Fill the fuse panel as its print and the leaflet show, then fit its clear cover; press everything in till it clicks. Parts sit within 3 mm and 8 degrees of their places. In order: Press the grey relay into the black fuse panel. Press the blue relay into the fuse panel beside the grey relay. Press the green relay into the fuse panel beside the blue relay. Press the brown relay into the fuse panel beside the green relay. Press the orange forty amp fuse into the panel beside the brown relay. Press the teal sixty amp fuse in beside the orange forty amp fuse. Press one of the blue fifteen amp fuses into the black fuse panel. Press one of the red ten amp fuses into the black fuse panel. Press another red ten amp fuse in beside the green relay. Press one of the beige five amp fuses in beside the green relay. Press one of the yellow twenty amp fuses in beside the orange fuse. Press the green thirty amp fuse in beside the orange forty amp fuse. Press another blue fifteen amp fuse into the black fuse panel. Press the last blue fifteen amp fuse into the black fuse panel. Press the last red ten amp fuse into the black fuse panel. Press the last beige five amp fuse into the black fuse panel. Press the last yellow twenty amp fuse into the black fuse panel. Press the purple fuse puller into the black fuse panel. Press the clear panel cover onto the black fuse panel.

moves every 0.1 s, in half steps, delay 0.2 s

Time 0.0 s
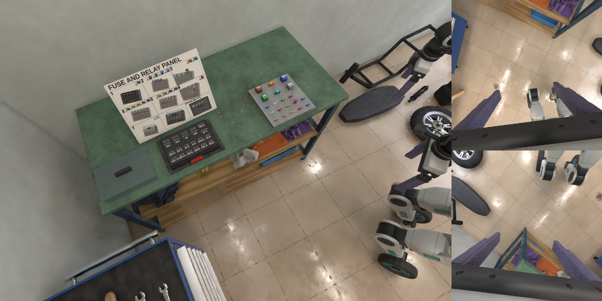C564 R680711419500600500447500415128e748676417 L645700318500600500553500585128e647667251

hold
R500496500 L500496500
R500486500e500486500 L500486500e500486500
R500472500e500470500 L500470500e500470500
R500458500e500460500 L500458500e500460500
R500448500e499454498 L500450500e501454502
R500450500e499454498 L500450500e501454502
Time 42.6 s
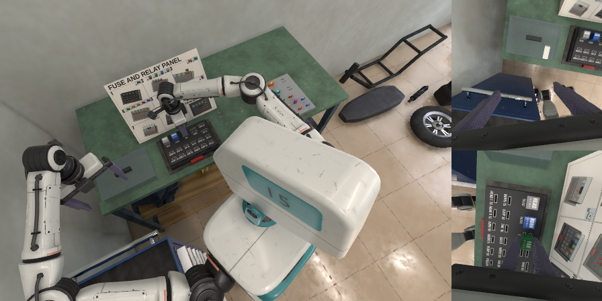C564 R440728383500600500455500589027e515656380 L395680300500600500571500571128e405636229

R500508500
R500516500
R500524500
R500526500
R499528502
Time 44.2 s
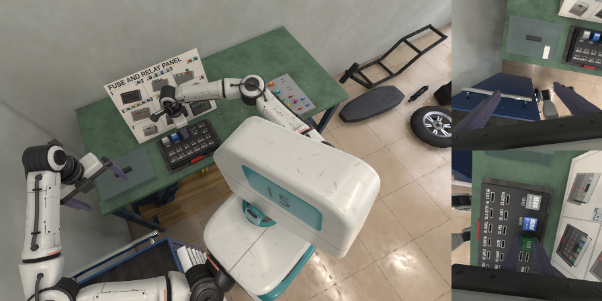C564 R440733383500600500455500589027e515659380 L395680300500600500571500571128e405636229

hold
R499494502500500500500
hold
R501500498
R501498498
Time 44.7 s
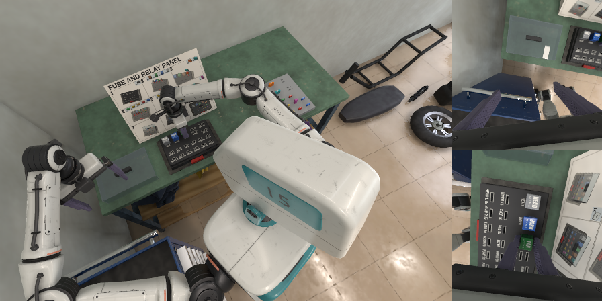C564 R440732383500600500455500589041e515658380 L395680300500600500571500571128e405636229

R501474498
R507450504
R538454528e535470521
R572472551e569474542
R589490564
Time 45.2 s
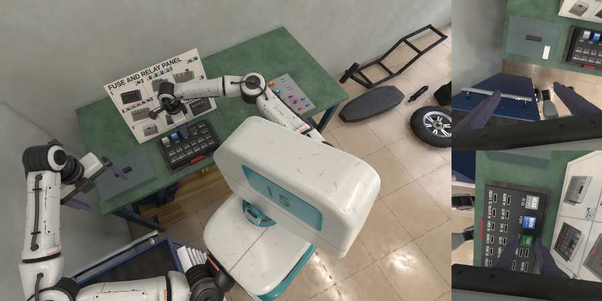C564 R441725384500600500455500589041e518654382 L395680300500600500571500571128e405636229

R593498566
R591500565
R589500564
R591500565
R591500567
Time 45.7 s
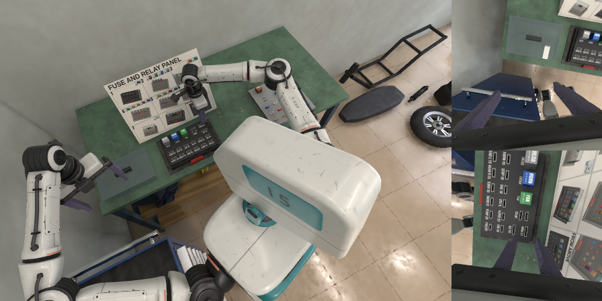C564 R468723403499600500455499589041e543652392 L395680300500600500571500571128e405636229

R591500567
R589500564e572498505
R589500564
R591500565
R591500567
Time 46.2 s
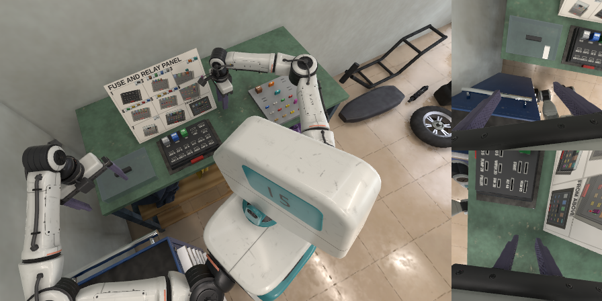C564 R492723421499600500455500589041e563653395 L395680300500600500571500571128e405636229

R591500567
R591504565
R589508564
R582518560
R574530553
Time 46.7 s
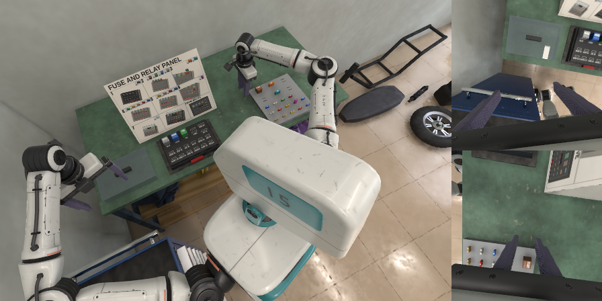C564 R517724438499600500455500589041e578657394 L395680300500600500571500571128e405636229

R553538539
R532538524
R514524510
R503508503
hold
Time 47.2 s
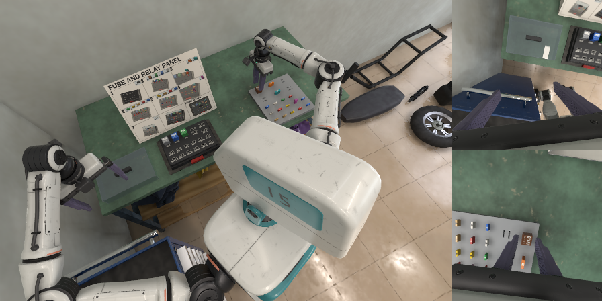C564 R530732447500600500455500589041e582660393 L395680300500600500571500571128e405636229

hold
R500526500
R500546500e495508503
R500540500
R500520500
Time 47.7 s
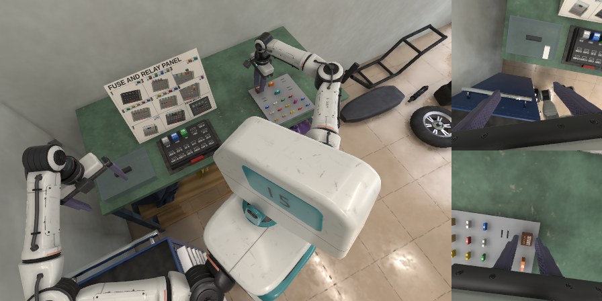C564 R530738447500600500455500589041e581661393 L395680300500600500571500571128e405635229

R500508500
hold
hold
R500498500500500500460
hold
R500500500
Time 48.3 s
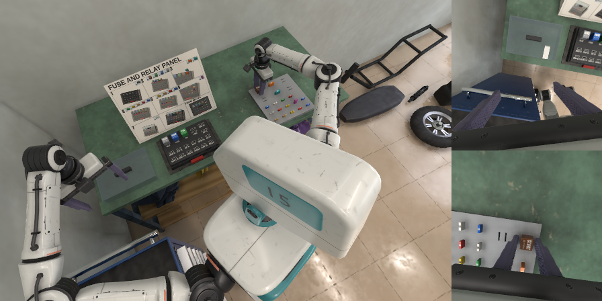C564 R530740448500600500455500589041e581662393 L395680300500600500571500571128e405635229

hold
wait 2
R500496500
R500476500
R495454496
R475444480
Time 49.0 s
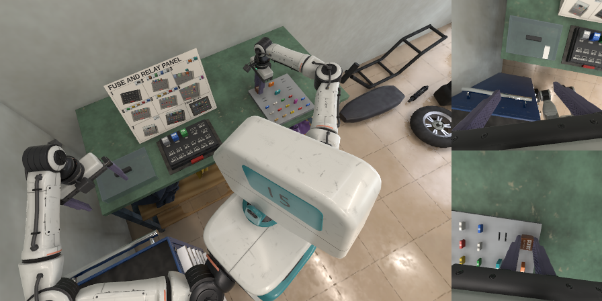C564 R530739447500600500455500589027e581661393 L395680300500600500571500571128e405635229

R451444462
R431460450
R423478443
R422492441e463484506
R422498441
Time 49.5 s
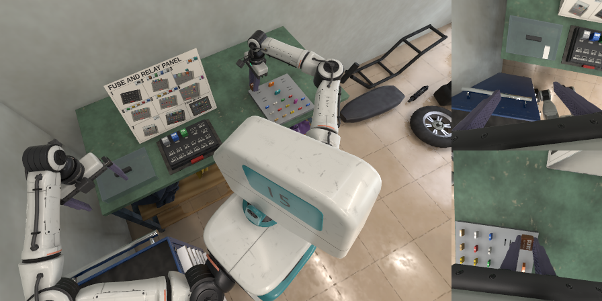C564 R516726437500600501455500589027e578657394 L395680300500600500571500571128e405635229

R422500441
R420500440
R422500441
R422502439
R422500441
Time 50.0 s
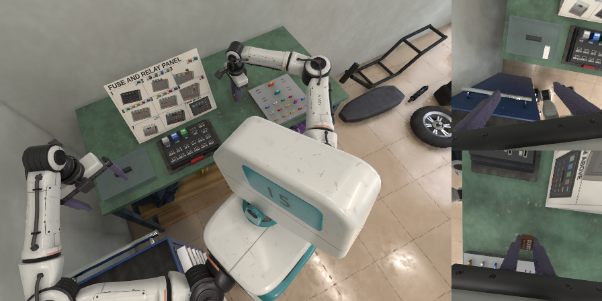C564 R495726421500600500455500589027e565655395 L395680300500600500571500571128e405636229

R422500441
R422500441e436490491
R422500441
R422498441
R422500441
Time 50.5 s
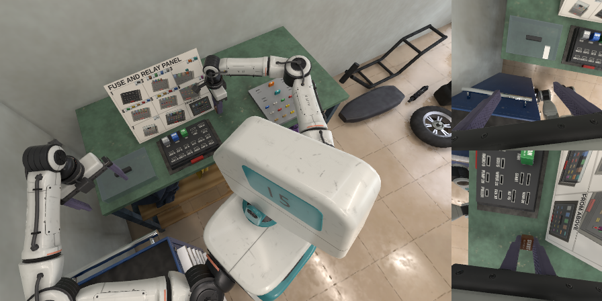C564 R475726407500600500455500589027e547653394 L395680300500600500571500571128e405636229

R422502441
R423502443
R437506454
R454512465
R476510482
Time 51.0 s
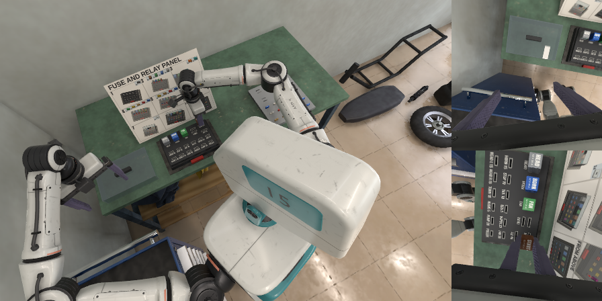C564 R453727390501600500455500589027e527654387 L395680300500600500571500571128e405636229

hold
hold
hold
hold
hold
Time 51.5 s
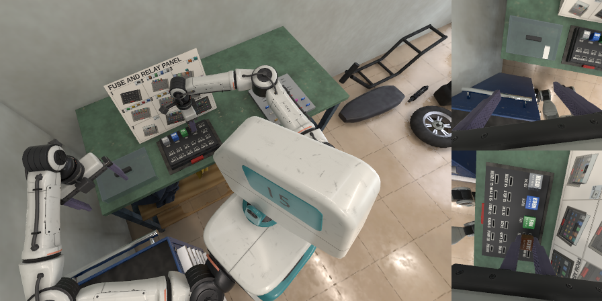C564 R450728388500600500455500589027e525655386 L395680300500600500571500571128e405636229

R502500501
hold
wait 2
R500508500
R500516500
R500524500
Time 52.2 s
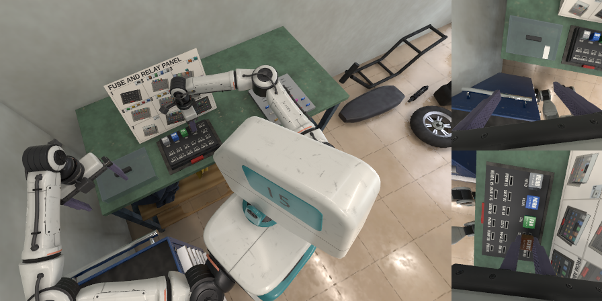C564 R450729388500600500455500589027e525655386 L395680300500600500571500571128e405636229

R500528500
R500528500
R500532500
R502530501
R502522501
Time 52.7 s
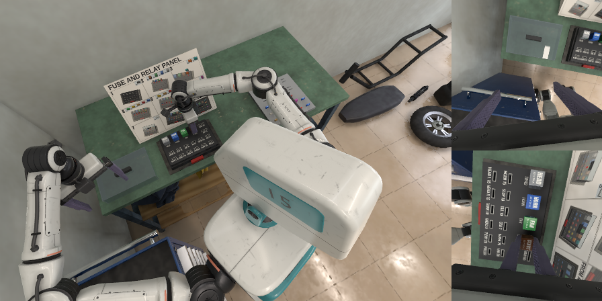C564 R450733388499600500455499589027e525657386 L395680299500600500571500571128e405636229

R502510501
R502498501
R502496501
hold
hold
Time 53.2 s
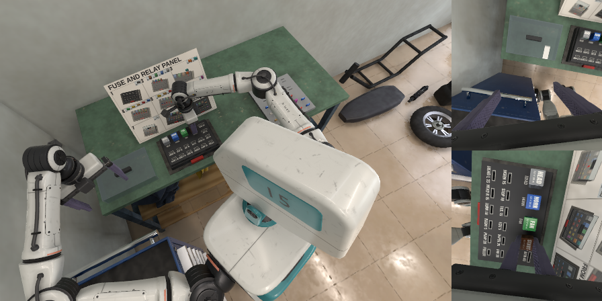C564 R450733388500600500455500589027e525657386 L395680300500600500571500571128e405636229

hold
R502496501500500500514
hold
hold
hold
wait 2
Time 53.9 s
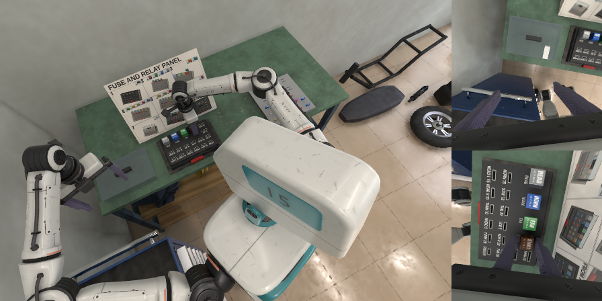C564 R450733388500600500455500589041e525657386 L395680300500600500571500571128e405636229

R498494499
R500470500
R507448506e509466498
R536454527e536470513
R569474548500500500480
R586490561
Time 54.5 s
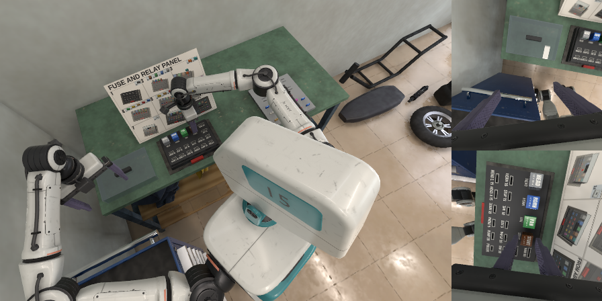C564 R451725389500600500455500589041e529652387 L395680300500600500571500571128e405636229

R588496562
R586500561
R588500562
R590500562
R588500562
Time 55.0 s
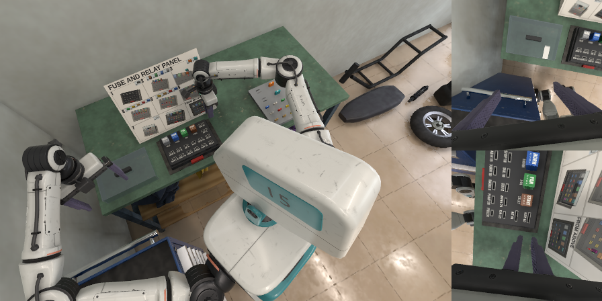C564 R474723405499600500455499589021e552653394 L395680300500600500571500571128e405636229

R588502562e568502502
R588502562
R586500561
R587500564
R587500564
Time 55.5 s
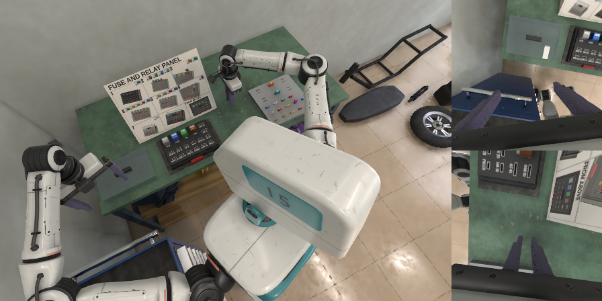C564 R499723422499600500455500589021e571654394 L395680300500600500571500571128e405636229

R588500562
R588500562
R588500562
R588504562e525502495
R586510561e521500494
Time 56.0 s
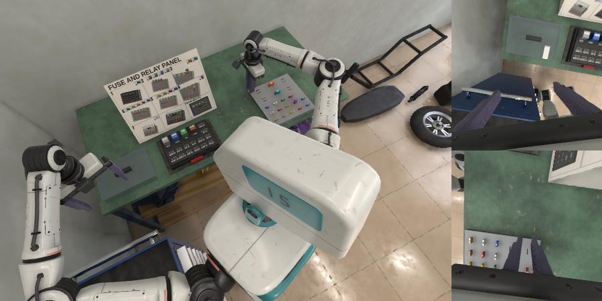C564 R523723439499600500455500589021e583657392 L395680300500600500571500571128e405636229

R579522557
R572534553
R551540538
R531540522
R514526510
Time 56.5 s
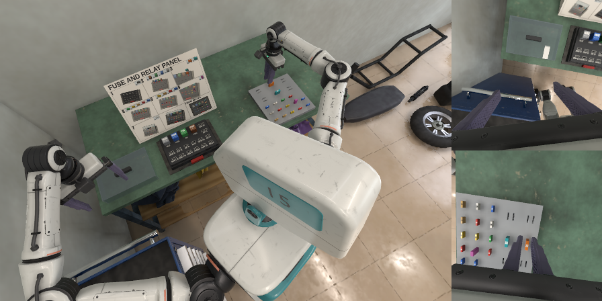C564 R544729454499600500455500589021e586660392 L395680300500600500571500571128e405636229

hold
R498500499
hold
R500504500
R500522500
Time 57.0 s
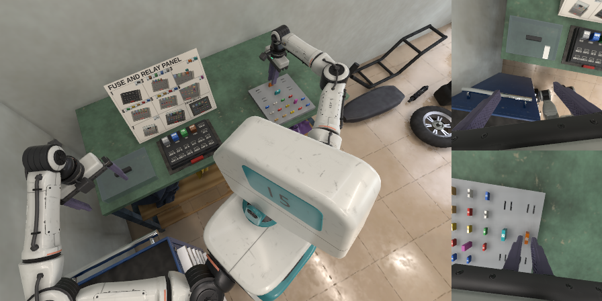C564 R547734456500600500455500589021e586661392 L395680300500600500571500571128e405636229

R498538499
R498534499
R498518499
hold
R500500500
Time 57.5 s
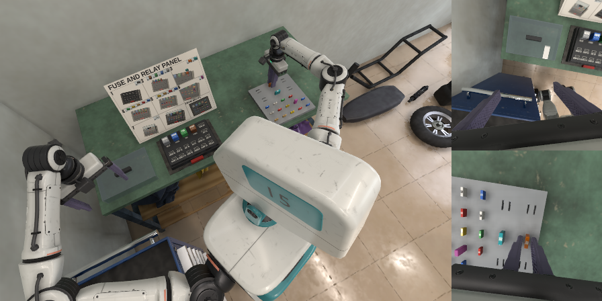C564 R547740456500600500455500589021e586663392 L395680300500600500571500571128e405636229

hold
R500500500500500500479
R500500500
hold
hold
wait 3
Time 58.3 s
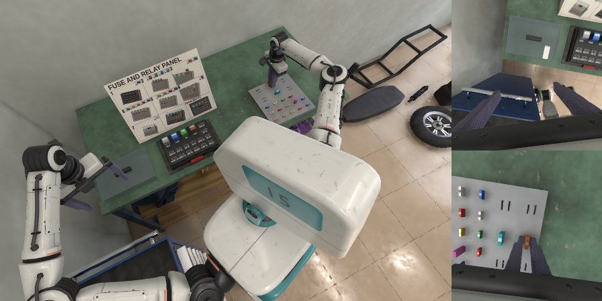C564 R547740456500600500455500589008e586663392 L395680300500600500571500571128e405636229

hold
R500486500
R500464500
R486446490
R463442470
R442450451
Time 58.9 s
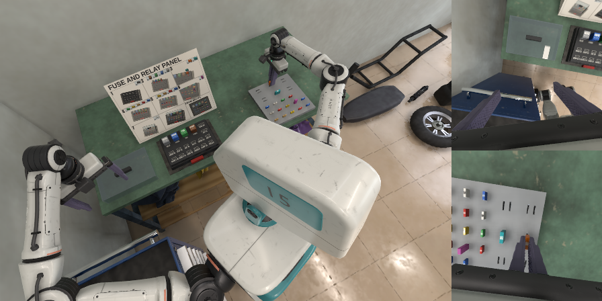C564 R545732454499600501455499589008e587661392 L395680300500600500571500571128e405636229

R425470438
R418486432498500499500e484484504
R414496430
R414498430
R414500430
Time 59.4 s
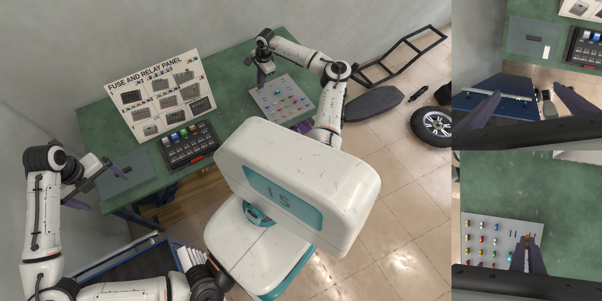C564 R526726439501600501455500589008e584657392 L395680300500600500571500571128e405636229

R414500430
R414502430
R414502430
R416500431e444488506
R416498431e436484504
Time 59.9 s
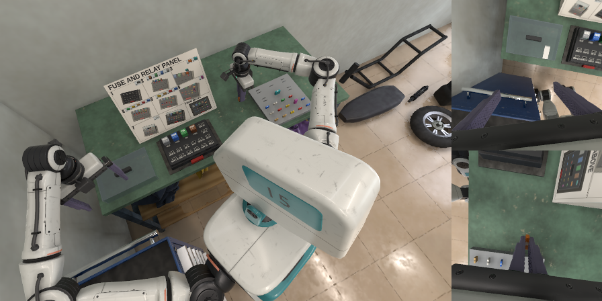C564 R502726420500600500455500589008e573656394 L395680300500600500571500571128e405636229

R414500430
R414500430
R414500430
R418500432
R421502435
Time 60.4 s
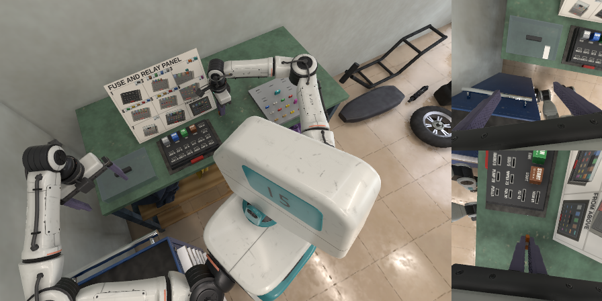C564 R479726401501600500455500589008e553653394 L395680300500600500571500571128e405636229

R431504444
R446510457e448496484
R466512473
R486506490
hold
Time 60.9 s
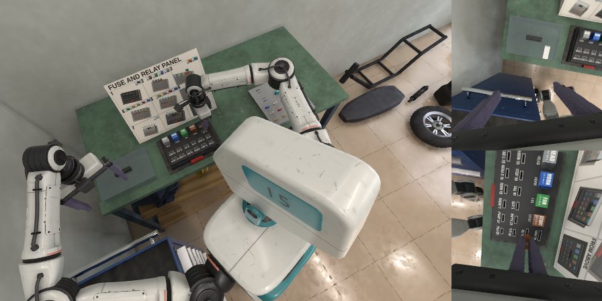C564 R462728388500600500455500589008e537652391 L395680300500600500571500571128e405636229

hold
hold
R500508500
R502518501
R501526502
